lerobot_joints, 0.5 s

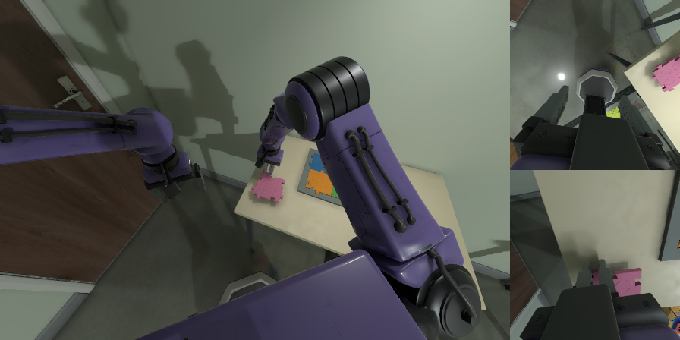R joints 130 -12 -6 94 32 -44 38, 532 -222 49, 0 0 -100, -62 -79 0, 17. L joints 163 3 29 115 4 -62 51, 414 90 227, 0 0 -100, 0 -100 0, 94. Torso joints 710. Base. Camera 121 -23 639, 58 -19 -79, -31 -95 0
{"right_j1.pos": 129.8, "right_j2.pos": -12.3, "right_j3.pos": -6.2, "right_j4.pos": 93.9, "right_j5.pos": 32.3, "right_j6.pos": -44.1, "right_j7.pos": 38.4, "right_grip.pos": 18, "left_j1.pos": 163.3, "left_j2.pos": 2.8, "left_j3.pos": 28.5, "left_j4.pos": 114.7, "left_j5.pos": 3.6, "left_j6.pos": -61.5, "left_j7.pos": 51.5, "left_grip.pos": 100, "t1.pos": 710.1, "forward.pos": 0.0, "left.pos": 0.0, "turn_left.pos": 0.0}

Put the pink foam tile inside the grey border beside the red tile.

{"right_j1.pos": 137.8, "right_j2.pos": 4.1, "right_j3.pos": -9.5, "right_j4.pos": 110.8, "right_j5.pos": 15.4, "right_j6.pos": -30.8, "right_j7.pos": 1.6, "right_grip.pos": 0, "left_j1.pos": 163.4, "left_j2.pos": 2.8, "left_j3.pos": 28.6, "left_j4.pos": 114.7, "left_j5.pos": 3.6, "left_j6.pos": -61.5, "left_j7.pos": 51.5, "left_grip.pos": 100, "t1.pos": 710.1, "forward.pos": 0.0, "left.pos": 0.0, "turn_left.pos": 0.0}
